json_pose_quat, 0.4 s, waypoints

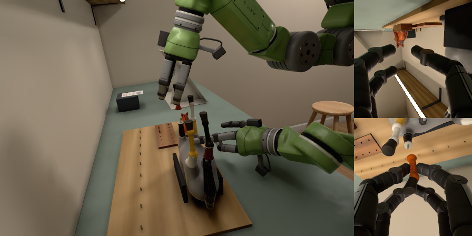R 616 -198 221, 33 -14 -93, 43 90 1, 5, tips 18 -10 146, 18 11 146, -18 6 145, -18 -4 145. L 491 -208 79, 35 -91 -22, 94 35 8, 21, tips 18 4 145, 18 -33 147, -18 -33 146, -18 108 124. Base. Camera 733 260 359, -24 -89 -38, -94 31 -12
{"right": {"position": [0.616, -0.198, 0.221], "rotation": [0.179, 0.217, 0.959, -0.035], "gripper": 0.005, "thumb": [0.018, -0.010, 0.146], "index": [0.018, 0.011, 0.146], "middle": [-0.018, 0.006, 0.145], "ring": [-0.018, -0.004, 0.145]}, "left": {"position": [0.491, -0.208, 0.079], "rotation": [0.530, 0.466, 0.626, -0.332], "gripper": 0.021, "thumb": [0.018, 0.004, 0.145], "index": [0.018, -0.033, 0.147], "middle": [-0.018, -0.033, 0.146], "ring": [-0.018, 0.108, 0.124]}, "base": [0.000, 0.000, 0.000]}

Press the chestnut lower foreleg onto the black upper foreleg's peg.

{"right": {"position": [0.615, -0.203, 0.206], "rotation": [0.173, 0.219, 0.960, -0.039], "gripper": 0.000, "thumb": [0.018, 0.006, 0.139], "index": [0.018, -0.011, 0.135], "middle": [-0.018, -0.014, 0.134], "ring": [-0.018, 0.017, 0.134]}, "left": {"position": [0.491, -0.207, 0.066], "rotation": [0.513, 0.447, 0.642, -0.355], "gripper": 0.022, "thumb": [0.018, 0.005, 0.145], "middle": [-0.018, -0.033, 0.147], "ring": [-0.018, 0.106, 0.126]}}
